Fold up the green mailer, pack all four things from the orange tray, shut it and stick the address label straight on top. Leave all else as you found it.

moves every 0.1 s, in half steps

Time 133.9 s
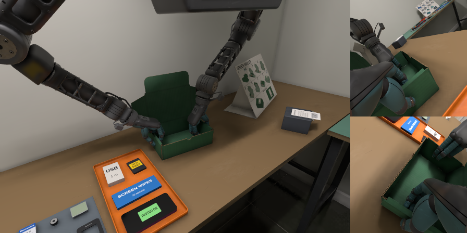C527 R528613444533593516416537460024t515528624i524567625m506567625r490542557e583508502 L477610422517598505405518475004t516462623i523443624m506445623r490456555e402500374

Rt501516495i499494498m500494497
R502500501t502518495i499493498m500493497
Rt502520494i499492498m500491497r500500499
R500500500t503524491i499490497m500489496
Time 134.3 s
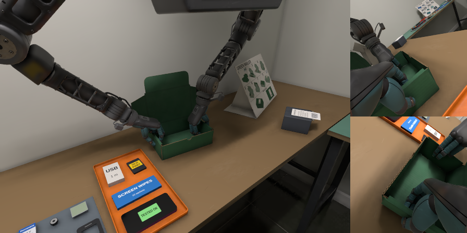C527 R528614445533593516416537460016t515533622i523563624m506564623r490543557e584508502 L477610422517598505405518475004t516463623i523443624m506445623r490456555e402500374

Rt503524490
R498498499t503527489i499490497m499489496
R496498498t503527489i499492498m499491497
R496498498t503527488i499493498m500491497
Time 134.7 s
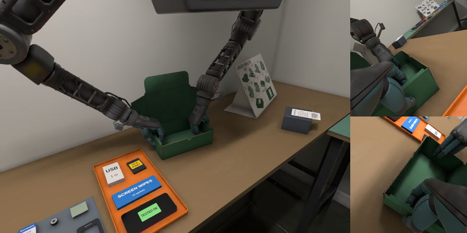C527 R529614445534593516416537460006t515536622i523557622m506558622r490543556e584508502 L477610422517598505405518475004t516463623i523443624m506445623r490456555e402500374

Rt504528488i499493498
R498500499r500501499
R498500499t503528487m499491496
Ri499492497
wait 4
Rt502521491i500495498m500493497 Lt498486495i499509497m500503499
Rt501517493i500498499m500495498 Lt500501500i500501500m500501500
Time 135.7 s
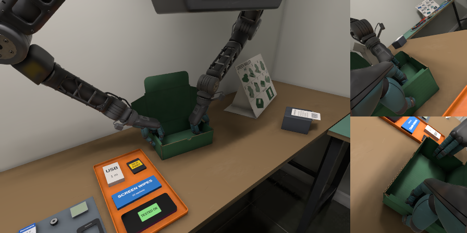C527 R529613445533593516416537460006t515536622i523557623m506558623r490544555e585508502 L477610422517598505405518475004t516463623i523443624m506445623r490456556e402500374

R500498500498500504500t501514495i500499500m500497499 L501504498499498502500i500499500m500499500
R502492501493500514500t501512496i500500501 L502502496497492505500
R504488502488500523500t500511496m500498499 L504500497496488507500
R504486504486500527500t500511497i500501500m499500500 L504498497496488507500
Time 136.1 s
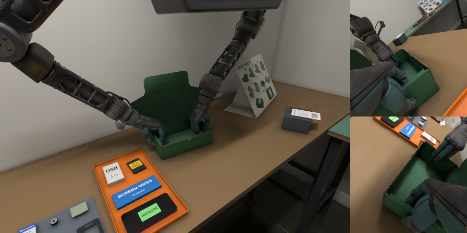C527 R529612445525596512413527458009t515534623i523559624m506558623r490544556e590507502 L477610421514599505406515470008t517465623i523441624m506443623r490456556e401498377

R506486505486500527500t500510497m500501501 L505496498496488507500
R508486506487502529500t500510497i500501500m500501501 L504496496496486507500t499501501i501498501m500497502r500504510
R508486506487502529500i500501500 L505494498496486507500t499497500i500499500m500499501r500503509
R508488502486502529500t500512497i500498500m500496499 L504494497496486507500t500493498i500502499m500502499r500501504e498468584
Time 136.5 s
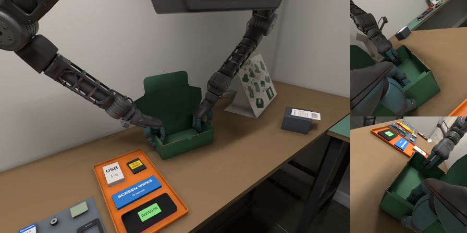C527 R529610445505600503410506456012t515534623i523561625m506561625r490544555e603504500 L478608421509600503408509461012t516466624i523439625m506440625r490460563e399493389

R504494504488502523500t501513496i500496499m500494498 L496502498496490507500t500494498i500503499r500500497
R504506500t501514496i499495499 L496512494497494505500i500502500m500503499r500500497e504504511
R503516499t501512496 L497518496t501497499r500499497e505516489
R498518499t501509497i500498500 L496522498m500503499e506520483
